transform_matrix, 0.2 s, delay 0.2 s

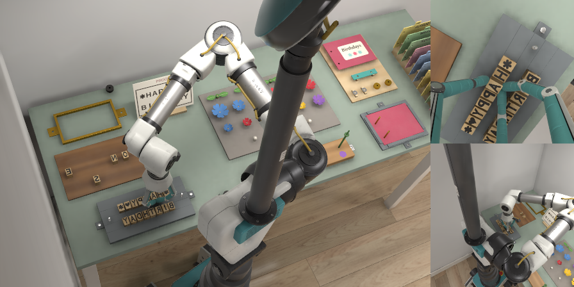R 291 77 33, 4 -1 -100, -97 25 -4, 16, tips 0 -31 201, 6 3 199, -6 3 199. Base. Camera -262 499 1572, 34 -39 -86, -61 -79 11
matrix: -0.251 -0.967 0.037 0.291 -0.968 0.251 -0.005 0.077 -0.004 -0.037 -0.999 0.033; gripper: 0.016; thumb: 0.000 -0.031 0.201; index: 0.006 0.003 0.199; middle: -0.006 0.003 0.199
base: 0.000 0.000 0.000

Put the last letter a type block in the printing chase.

matrix: -0.251 -0.967 0.036 0.292 -0.968 0.251 -0.005 0.077 -0.004 -0.036 -0.999 0.029; gripper: 0.001; thumb: 0.000 -0.026 0.201; index: 0.004 -0.001 0.198; middle: -0.004 -0.001 0.198
